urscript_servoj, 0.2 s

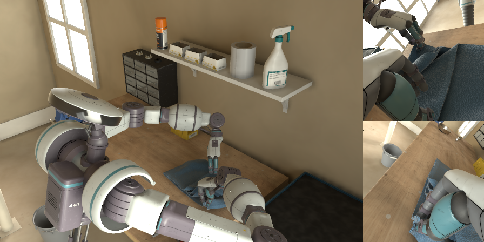R joints 81 57 -81 118 91 -50 -34, 539 -104 48, 1 3 -100, 6 100 3, 0, tips 20 46 154, 29 67 155, 6 65 154. L joints 96 25 -90 67 121 -85 -97, 727 35 72, -2 -2 -100, 71 71 -3, 36, tips 22 -29 153, 30 -86 154, 6 -86 154. Torso joints 516. Camera -391 -1009 1255, 57 65 -50, 74 -67 -3
servoj([1.4182, 0.9923, -1.4216, 2.0517, 1.5931, -0.8806, -0.5956]) # right
rq_move(255) # right
set_thumb([0.020, 0.046, 0.154]) # right
set_index([0.029, 0.067, 0.155]) # right
set_middle([0.006, 0.065, 0.154]) # right
servoj([1.6817, 0.4281, -1.5669, 1.1671, 2.1143, -1.4796, -1.6902]) # left
rq_move(177) # left
set_thumb([0.022, -0.029, 0.153]) # left
set_index([0.030, -0.086, 0.154]) # left
set_middle([0.006, -0.086, 0.154]) # left
set_torso([0.516])

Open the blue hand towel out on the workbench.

servoj([1.4189, 0.9919, -1.4216, 2.0522, 1.5920, -0.8813, -0.5939]) # right
set_thumb([0.026, 0.082, 0.137]) # right
set_index([0.029, 0.042, 0.144]) # right
set_middle([0.007, 0.053, 0.148]) # right
servoj([1.6582, 0.4212, -1.5673, 1.1805, 2.0975, -1.4531, -1.6828]) # left
set_middle([0.006, -0.087, 0.154]) # left
